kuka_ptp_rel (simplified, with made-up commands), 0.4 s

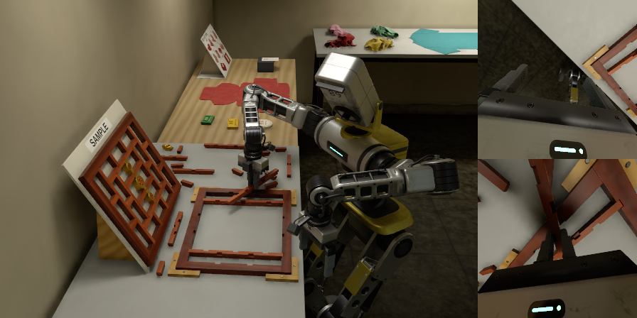R joints 109 66 -110 135 -86 83 -137, 311 -230 58, 0 -1 -100, -42 91 0, 15. L joints -26 125 29 101 120 -83 26, 413 351 178, 0 0 -100, 0 -100 0, 110. Torso joints 346. Base. Camera 1000 1195 1028, -36 -80 -48, -91 42 -2

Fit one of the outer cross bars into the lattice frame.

R: PTP_REL {A1 -3.28, A2 -21.25, A3 3.78, A4 -7.80, A5 2.30, A6 -3.63, A7 -2.71}
R: GRIP(0.0)
L: PTP_REL {A1 0.02, A2 0.02, A3 0.02, A4 -0.05, A5 0.03, A6 -0.05, A7 -0.03}
